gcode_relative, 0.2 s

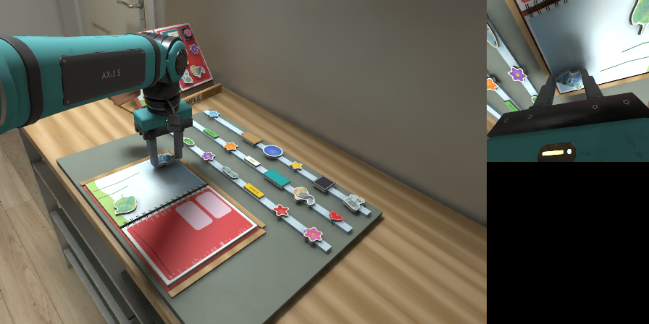R 709 308 51, 0 -1 -100, -99 17 0, 48. Camera 345 -199 492, 64 50 -59, 66 -74 9

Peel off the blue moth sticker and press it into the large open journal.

G91 G1 X0.3 Y0.1 Z-5.4 A0.2 B0.0 C0.0 S38.6
